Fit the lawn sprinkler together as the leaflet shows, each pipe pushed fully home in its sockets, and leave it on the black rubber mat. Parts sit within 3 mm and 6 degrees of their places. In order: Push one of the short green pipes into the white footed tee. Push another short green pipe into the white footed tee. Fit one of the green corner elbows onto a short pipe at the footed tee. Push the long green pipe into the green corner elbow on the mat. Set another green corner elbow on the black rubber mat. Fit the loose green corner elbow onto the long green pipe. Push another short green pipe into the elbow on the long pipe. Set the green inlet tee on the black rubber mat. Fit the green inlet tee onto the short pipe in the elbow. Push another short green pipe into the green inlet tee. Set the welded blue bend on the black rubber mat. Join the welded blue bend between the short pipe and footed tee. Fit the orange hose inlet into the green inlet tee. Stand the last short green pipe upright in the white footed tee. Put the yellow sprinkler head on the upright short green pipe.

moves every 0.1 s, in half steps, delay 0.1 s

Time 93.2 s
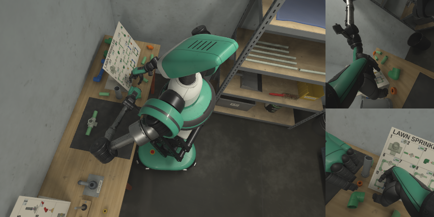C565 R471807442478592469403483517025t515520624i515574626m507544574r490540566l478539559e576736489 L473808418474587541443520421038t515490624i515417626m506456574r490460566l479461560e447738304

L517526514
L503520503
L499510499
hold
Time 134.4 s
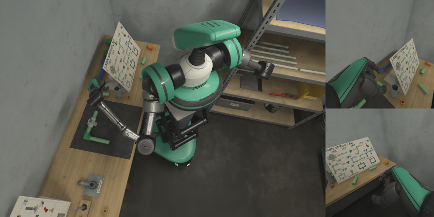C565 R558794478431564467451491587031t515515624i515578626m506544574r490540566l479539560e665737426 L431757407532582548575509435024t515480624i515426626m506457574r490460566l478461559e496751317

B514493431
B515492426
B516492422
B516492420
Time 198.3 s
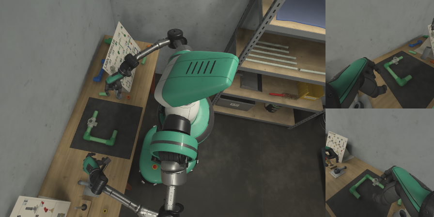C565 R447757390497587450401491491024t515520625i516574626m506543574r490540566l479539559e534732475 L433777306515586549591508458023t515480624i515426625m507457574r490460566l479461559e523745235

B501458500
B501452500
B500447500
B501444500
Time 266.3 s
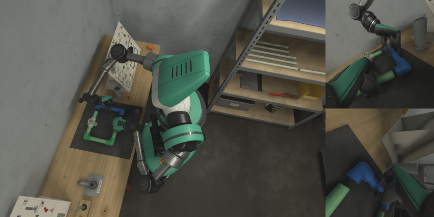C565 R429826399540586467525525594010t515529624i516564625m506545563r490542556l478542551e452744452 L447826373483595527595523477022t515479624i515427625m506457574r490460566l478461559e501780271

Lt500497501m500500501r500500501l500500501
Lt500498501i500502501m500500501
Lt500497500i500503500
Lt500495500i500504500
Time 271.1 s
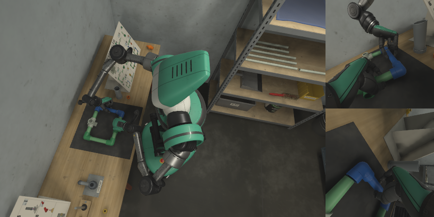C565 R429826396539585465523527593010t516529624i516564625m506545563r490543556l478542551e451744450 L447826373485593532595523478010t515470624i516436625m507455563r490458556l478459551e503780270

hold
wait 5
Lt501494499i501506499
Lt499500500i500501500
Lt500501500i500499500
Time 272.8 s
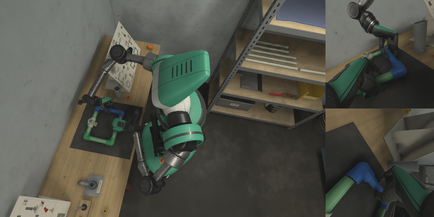C565 R429826396539585465523527593010t515529624i516564625m506545563r490543556l478542551e451744450 L447826373485593532595523478019t515477625i516429625m507457569r490459560l479460555e503780270

L504478488r500499503l500500502
L495460478502500500500r500500502
L477446469504500496500r500500502
Rt501512497 L449444466506502492500t500504500i500496500l500500501
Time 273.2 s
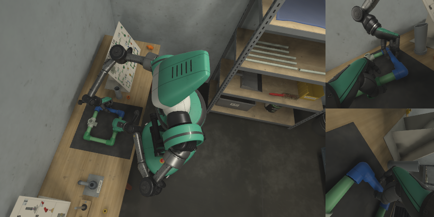C565 R429826396539585465523527593010t515529624i516564625m506545563r490543556l478542551e451744450 L447821371485593533595523478023t515480625i515426625m507457574r490460565l478461559e503777267

R500498500 L415448469510504488500t500505500i500495500e469442485
L389456476513504483500e456442500
L379462483515502483500e450448514
L381470486515502483500
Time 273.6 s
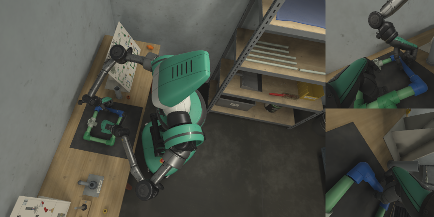C565 R429826396539585465523527593010t516529624i516564625m506545563r490543556l478542551e451744450 L431811365494592539596516477030t515484625i515422625m507457574r490460566l478461560e498766264

L387476488513502485500
L404486490512502490500
L420498491
L446512494504500498500
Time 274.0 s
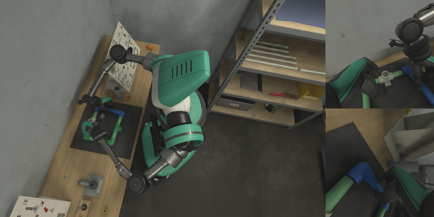C565 R429826396539585465523527593010t516529624i516564625m506545563r490543556l478542551e451744450 L408806363504588547597508477030t515484625i515421625m507457574r490460566l478461560e488759271

L474522497
L494524498
L500514498
hold
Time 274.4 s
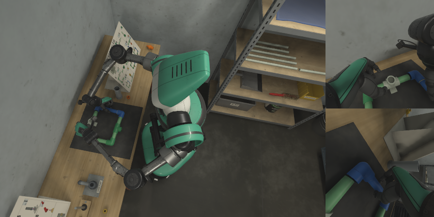C565 R429826396539585465523527593010t516529624i516564625m506545563r490543556l478542551e451744450 L400809362505587549597507477030t515484625i515421625m507457574r490460566l478461560e485761275

hold
hold
hold
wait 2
L503512514498500500500
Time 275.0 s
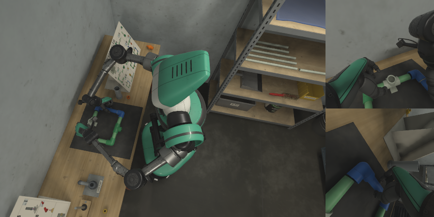C565 R429826396539585465523527593010t516529624i516564625m506545563r490543556l478542551e451744450 L400810362505587549597507477030t515484625i515421625m507457574r490460566l478461560e485761275

L505526526
L505536534498500500500
L505534534e489510524
L505528530
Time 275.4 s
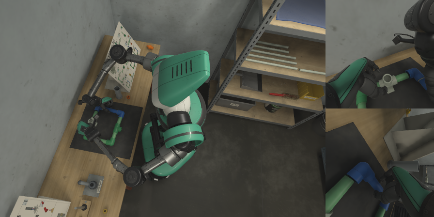C565 R429826396539585465523527593010t516529624i516564625m506545563r490543556l478542551e451744450 L401816367505588548597507477030t515484625i515421625m507457574r490460566l478461560e484763278

L503522520t500497500i500503500
L503516514t500495500
L502508508t501490499i501507499m500500498r500500498l501500498
Lt500495500i500504500m499500500r500501500l501500500
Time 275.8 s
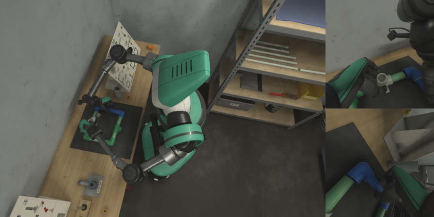C565 R429826396539585465523527593010t516529624i516564625m506545563r490543556l478542551e451744450 L402820371505588548597507477025t515481625i515424625m507457574r490460566l478461559e482765282

Lt500496500i500504500m500500501r500500501
Lt500497500i500503500
L500500500t500496500i500505500
Lt500498500i500499500
Lt500496499i500504499m500500499r500500499
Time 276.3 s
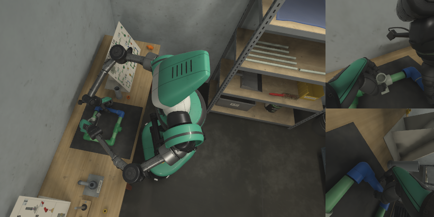C565 R429826396539585465523527593010t516529624i516564625m506545563r490543556l478542551e451744450 L402820371505588548597507477017t515475625i515429625m507457574r490460566l479461560e482765282

Lt500491498i501509498m500500497r500500497l500500498
Lt501487496i502513497
Lt501488497m500500497r500500497l500500497
Li501513497m500500497r500500497
Lm500500497r500500497l501499498
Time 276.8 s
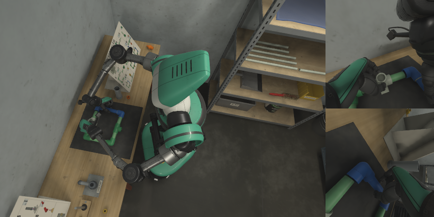C565 R429826396539585465523527593010t516529624i516564625m506545563r490543556l478542551e451744450 L402820371505588548597507477015t515473624i516430625m507457571r490460563l479461557e482765282

Lm500500497r500500497l501499498
hold
Lt501488497m500500497r500500497l500500498
L502494500498498500500
L502492500m500500497r500499498l500500498
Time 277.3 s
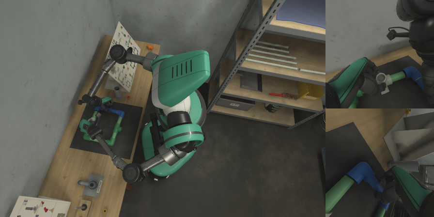C565 R429826396539585465523527593010t516529624i516564625m506545563r490543556l478542551e451744450 L402820371505588548597507477015t515474624i515430625m507457567r491460559l479460554e482765282

L500492500500498500500
hold
Lt500488497m500499499r499499499l500499499
hold
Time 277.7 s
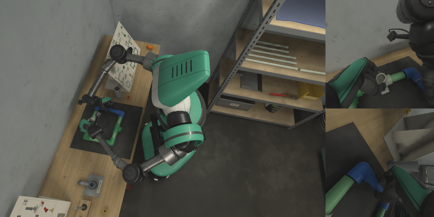C565 R429826396539585465523527593010t516529624i516564625m506545563r490543556l478542551e451744450 L402819371504588547597507478015t515474624i515430625m507457564r491459557l479460552e482765282

hold
Lm500499499r500499499
hold
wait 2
L500494500
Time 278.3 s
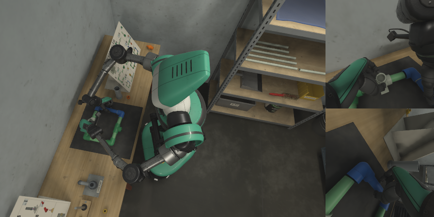C565 R429826396539585465523527593010t516529624i516564625m506545563r490543556l478542551e451744450 L402819371505588547597507478016t515474624i515430625m507455562r490458556l478459551e482765282

L502492500
hold
hold
L500498500
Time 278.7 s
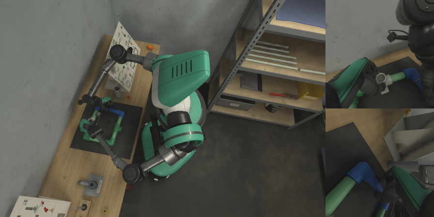C565 R429826396539585465523527593010t516529624i516564625m506545563r490543556l478542551e451744450 L402818371505588547597507478016t515474624i515430625m507455562r490458556l478459551e482765282

hold
L500498500
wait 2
R500500500500502498500
L500500500
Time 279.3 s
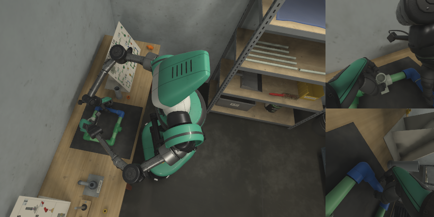C565 R429826396539585465523527593010t516529624i516564625m506545563r490543556l478542551e451744450 L402818371505588547597507478016t515474624i515430625m507455562r490458556l478459551e482765282

hold
L502500500
R498498498500498498500
R498498496500496498500
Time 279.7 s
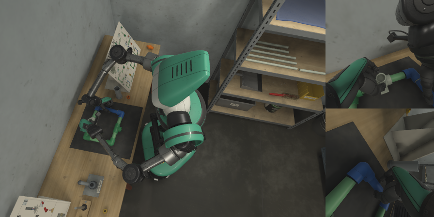C565 R429826396540585465524527593010t516529624i516564625m506545563r490543556l478542551e451745450 L402819371505588547597507478016t515474624i515430625m507455562r490458556l478459551e482765282

R498500496500496500500
R498500496500496502500
hold
hold
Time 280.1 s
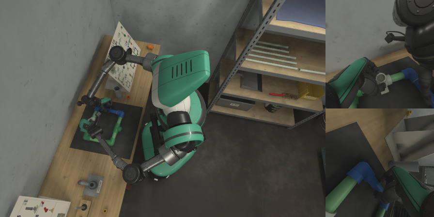C565 R428826395541585466522527594010t516529624i516564625m506545563r490543556l478542551e451745448 L402819371505588547597507478016t515474624i515430625m507455562r490458556l478459551e482765282

hold
Rt502512497
hold
hold
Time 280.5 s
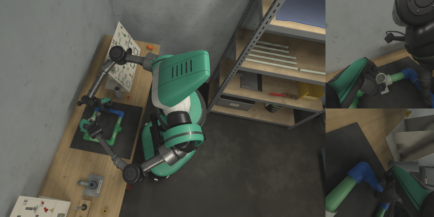C565 R428826395541585466521527594010t516529624i516564625m506545563r490543556l478542551e451745448 L402819371505588547597507478016t515474624i515430625m507455562r490458556l478459551e482765282

hold
R498500494500498500500 L500506500
R496500490498496500500 L500512500500498500500
R495500486498496500500 L500510500
